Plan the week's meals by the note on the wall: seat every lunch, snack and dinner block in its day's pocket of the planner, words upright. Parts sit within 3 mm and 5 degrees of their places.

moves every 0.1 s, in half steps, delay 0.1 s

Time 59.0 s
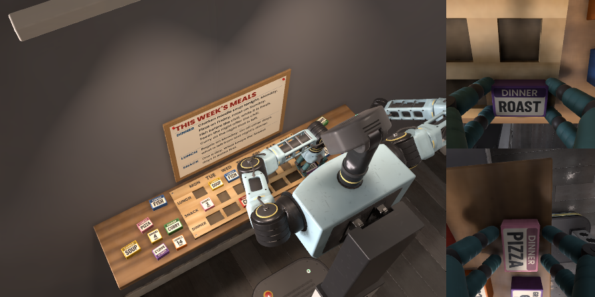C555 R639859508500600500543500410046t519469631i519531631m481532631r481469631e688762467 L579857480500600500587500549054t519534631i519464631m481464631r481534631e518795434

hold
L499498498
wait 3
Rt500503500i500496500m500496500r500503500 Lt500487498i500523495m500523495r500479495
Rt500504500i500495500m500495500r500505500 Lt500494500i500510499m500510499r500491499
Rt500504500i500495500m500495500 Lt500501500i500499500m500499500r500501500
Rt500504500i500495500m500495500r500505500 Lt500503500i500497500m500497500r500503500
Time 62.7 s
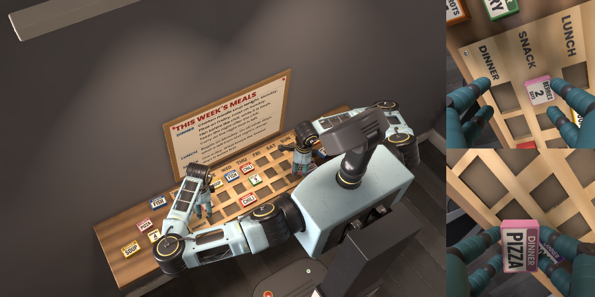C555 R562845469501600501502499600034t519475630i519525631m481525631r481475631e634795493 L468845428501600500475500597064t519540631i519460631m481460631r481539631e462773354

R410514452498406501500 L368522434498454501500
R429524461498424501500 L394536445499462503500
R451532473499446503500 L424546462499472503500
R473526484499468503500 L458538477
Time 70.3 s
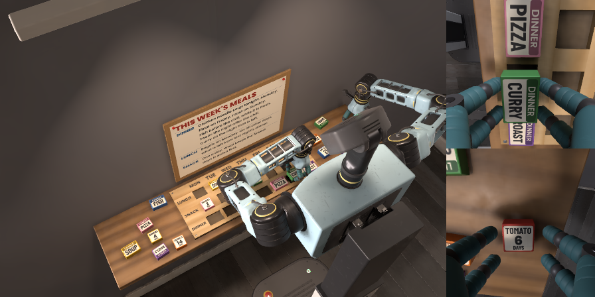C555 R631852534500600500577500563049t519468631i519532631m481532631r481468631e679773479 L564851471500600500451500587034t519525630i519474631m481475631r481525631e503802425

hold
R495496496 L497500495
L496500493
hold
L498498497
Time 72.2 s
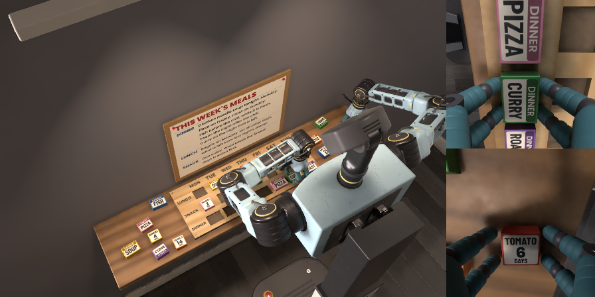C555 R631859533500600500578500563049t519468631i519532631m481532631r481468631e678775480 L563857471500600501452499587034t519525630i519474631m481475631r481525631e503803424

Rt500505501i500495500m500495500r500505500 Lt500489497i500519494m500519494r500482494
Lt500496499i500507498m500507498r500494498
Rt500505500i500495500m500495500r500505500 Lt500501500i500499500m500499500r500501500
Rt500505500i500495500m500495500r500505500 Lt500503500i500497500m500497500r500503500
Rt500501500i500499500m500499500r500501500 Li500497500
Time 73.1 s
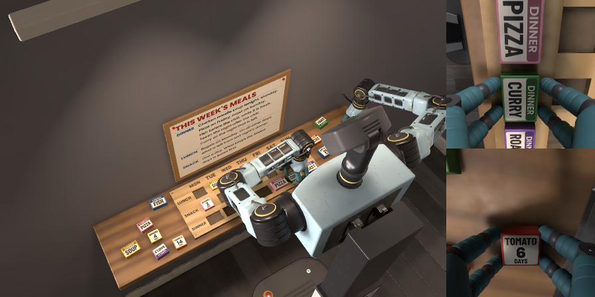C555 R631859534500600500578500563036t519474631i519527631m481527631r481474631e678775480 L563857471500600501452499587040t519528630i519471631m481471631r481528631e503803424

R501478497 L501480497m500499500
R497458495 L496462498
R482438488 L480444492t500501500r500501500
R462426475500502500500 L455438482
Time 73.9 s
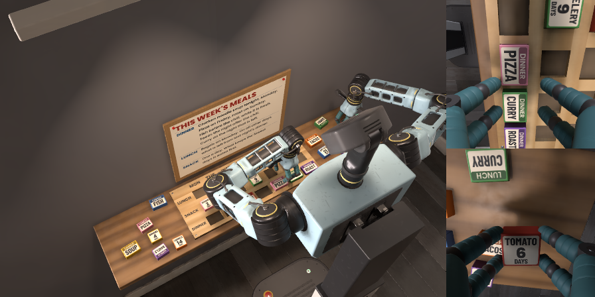C555 R615845524500600500579500561036t519475630i519527631m481527631r481474631e677774481 L546844465500600502451499587042t519529630i519471631m481471631r481529631e487799416

R359494411500506500500e436536545 L334496438497494499500
R361498410498506501500 L334500438
R361498410498506501500 L334500438498496501500
R360498408 L333500436498496501500
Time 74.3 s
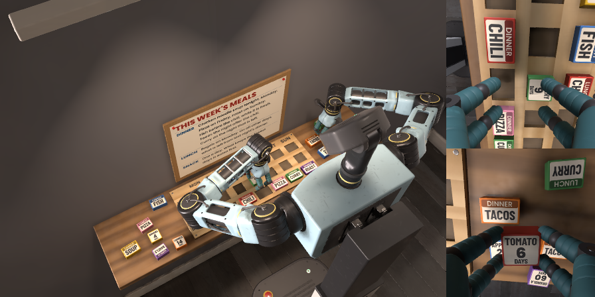C555 R592844510500600500581500559036t519475630i519527631m481527631r481474631e665780488 L518844456501600501448500586042t519529630i519471631m481471631r481529631e470794396

R358498409501504502500 L333500436498496501500
R358498409501504502500 L333500436498494501500
R358498409501506502500 L334500438
R361500410500506500500 L334498438499494503500
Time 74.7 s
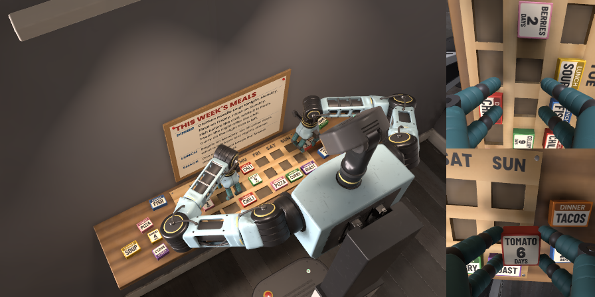C555 R568844495500600500583500556036t519475630i519527631m481527631r481474631e645788494 L490844445501600500446500584042t519529630i519471631m481471631r481529631e462785374

R361500410498506501500 L334498438
R361498410499506503500 L336498438499494503500
R361498410 L336498438
R361498410501504502500 L336498438501494502500
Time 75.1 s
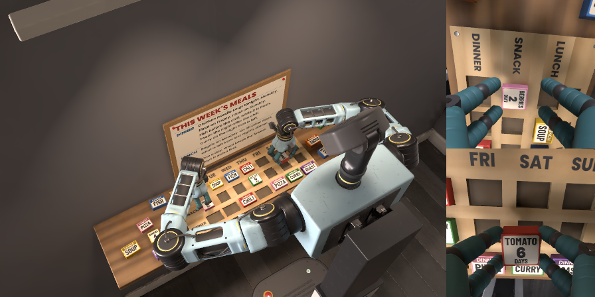C555 R545844481501600500585500553036t519475630i519527631m481527631r481474631e620793493 L463844436501600500444500583042t519529630i519471631m481471631r481529631e461777360

R362500412501504502500 L336500438
R364502410501506502500 L339502439498496501500
R370510416 L347512443499496503500
R383520424499506503500 L362524448499496503500
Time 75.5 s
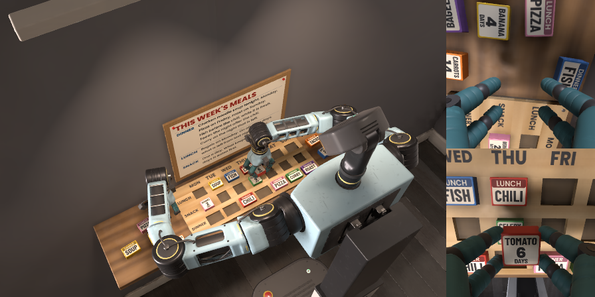C555 R521845466502600500586499551036t519475630i519527631m481527631r481474631e595793484 L435845426501600500442501581042t519529630i519471631m481471631r481529631e461774356

R411530442501504504500 L393538458499496503500
R440536461 L428546471
R470528479 L464536486
hold
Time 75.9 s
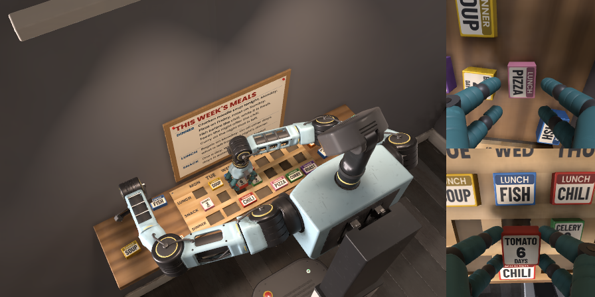C555 R508850458501600500587499549036t519475630i519527631m481527631r481474631e583792474 L420852420501600500440501580042t519529630i519471631m481471631r481529631e461777358

L500506500
hold
hold
R502500499
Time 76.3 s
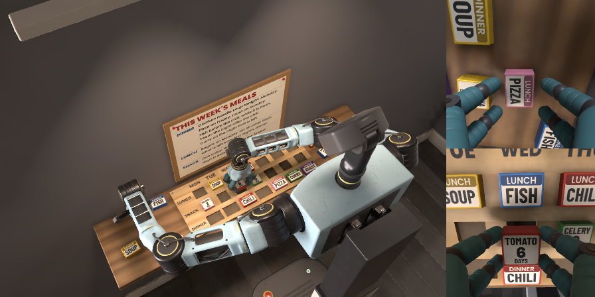C555 R508851458500600500587500549036t519475630i519527631m481527631r481474631e583793474 L419853420500600500440500580042t519529630i519471631m481471631r481529631e461777359

hold
L504498499
L508498502
Rt500514496m500475491
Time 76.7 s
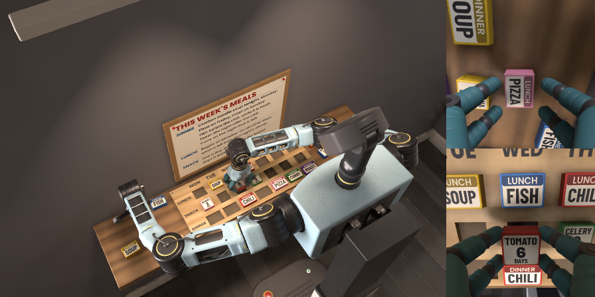C555 R508851458500600500587500549036t519475630i519527631m481527631r481474631e583793474 L419853420500600500440500580042t519529630i519471631m481471631r481529631e461777359

hold
L504496499
hold
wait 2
R506510498 L503506498501498502500
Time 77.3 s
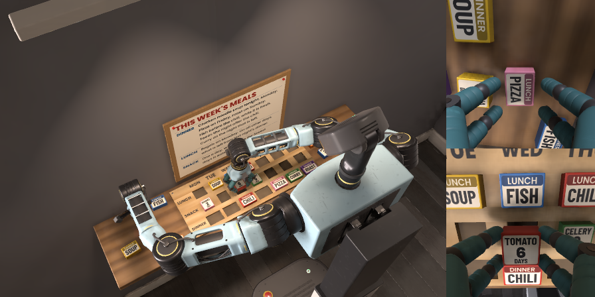C555 R508851458500600500587500549036t519474630i519527631m481526631r481474631e583793474 L420853420500600500440500580042t519529630i519471631m481471631r481529631e461777359

R508520497497500499500 L502514496
R508526497 L502522496
R506526498 L502524499500498500500
R504522499 L503524498
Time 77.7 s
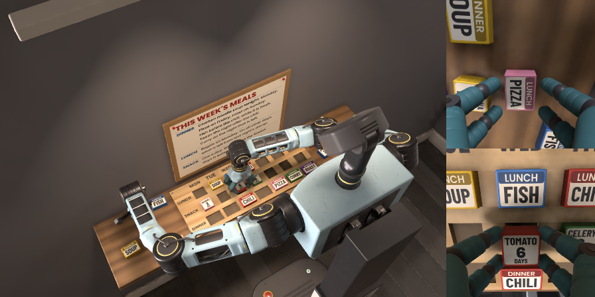C555 R508855457500600499587500550036t519474630i519527631m481526631r481474631e584794473 L420856420500600500440500580042t519529630i519471631m481471631r481529631e461778359

R503516501 L504520499
L504512499
R503504498
L502500499
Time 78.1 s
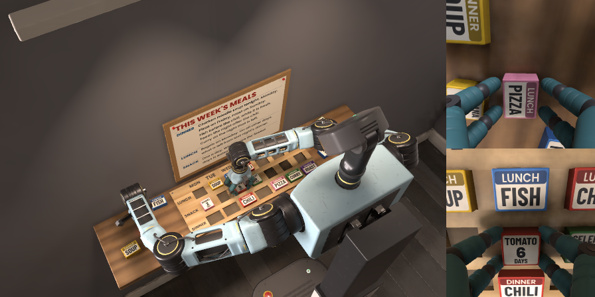C555 R508857458500600499587500549036t519474630i519527631m481526631r481474631e584795473 L420859420500600500439500579042t519529630i519471631m481471631r481529631e461779360

hold
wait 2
Rt500507499i500487497m500487497r500512497 Lt500496500i500505500m500504500r500496500
Rt500499500i500499500m500499500r500499500
Rt500498500i500502500m500502500r500498500 Lm500504500r500496500
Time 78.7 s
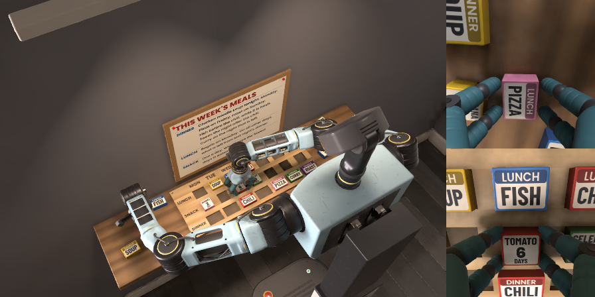C555 R508857457500600499587500550037t519474631i519527631m481527631r481474631e584795473 L420859420500600500439500579039t519528630i519473631m481472631r481528631e461779360

R503500501t500496500i500504500m500504500r500496500 Lt500496500i500505500m500504500r500496500
Ri500504500m500504500 Lt500499500i500504499
Rr500497500 Lt500493499i500513497m500513497r500488497
Ri500504500 Lt500487496i500522493m500521493r500479493
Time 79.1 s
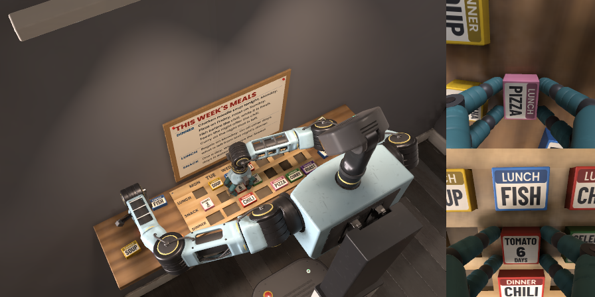C555 R508857457500600499587500550044t519470631i519530631m481531631r481470631e584795473 L420859420500600500439500579035t519526631i519475631m481474631r481526631e461779360

Lt500484495i500524491m500524491r500476491
R504488499 L504488499
R504470499i500503500 L504470499
R511452502500506500500t500499500i500501500 L512446504
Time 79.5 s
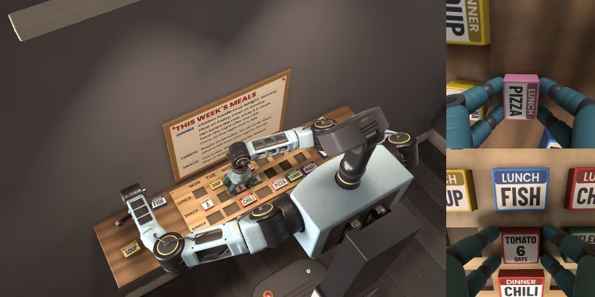C555 R508855458500600499587500549047t519470631i519533631m481532631r481469631e584794473 L420857420500600500439500579032t519525630i519476631m481476631r481524630e461779359

R526442507500518500500r500499500 L529430514
R552444516500540500500t500498500e538504535 L560428532500502500500
R584454528502566499500m500501500e569520546 L595440557500504500500
R609470538501588497500 L626458575
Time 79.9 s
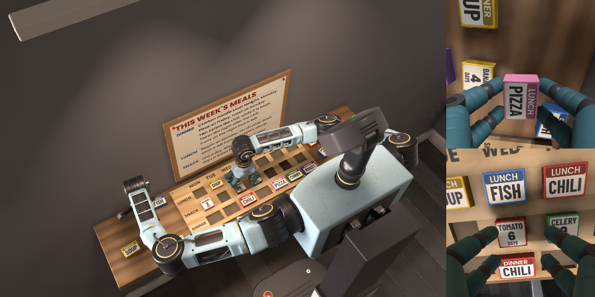C555 R515846460500600499595501532049t519468631i519533631m481532631r481468631e590794479 L427847424499600500440499580032t519525630i519476631m481476631r481524630e461775357

R626484546501600497500 L643478585500504500500
R632494547501606497500 L650490588500504500500e494520549
R634500546501608497500e622520539 L651498590499506498500e496530563
R634500546501610497500e628510533 L651498590501506497500
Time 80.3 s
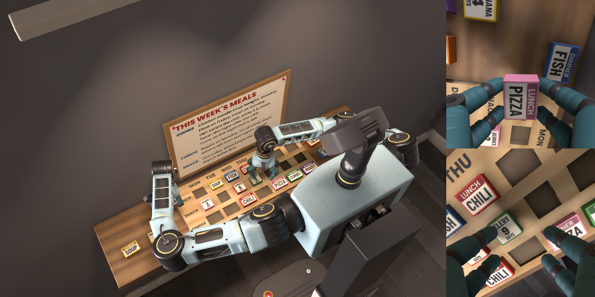C555 R536844467499600500597501475050t519467631i519533631m481532631r481468631e610800487 L451844439499600500442499581032t519525630i519476631m481476631r481524630e461778363

R634500546499610496500 L652498588
R635500545498610497500 L654498590502504499500
R635500545498608497500 L654498590502504499500
R636500546501608497500 L651498590500506500500
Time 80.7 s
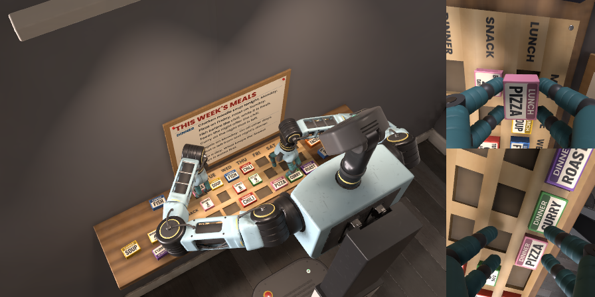C555 R557844475499600499563500423050t519467631i519533631m481532631r481468631e632801489 L476844454499600500444500583032t519525630i519476631m481476631r481524630e462785379

R635500547501608497500 L651500590
R634502546501610497500 L651500590500506500500
R634502546501610497500 L652498588
R635500545501608497500 L651498587502504499500
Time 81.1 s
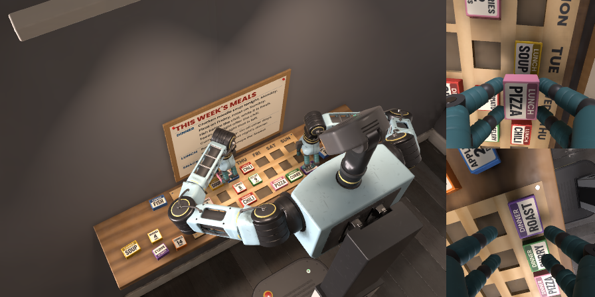C555 R579845483499600500506500400050t519467631i519533631m481532631r481468631e656797486 L500845469499600499446500584032t519525630i519476631m481476631r481524630e470791399

R634500546501608497500 L650498588503504501500
R633500544499608498500 L649500586503506501500
R631500545499608498500 L649500586
R627506543499604498500 L643506585502506499500
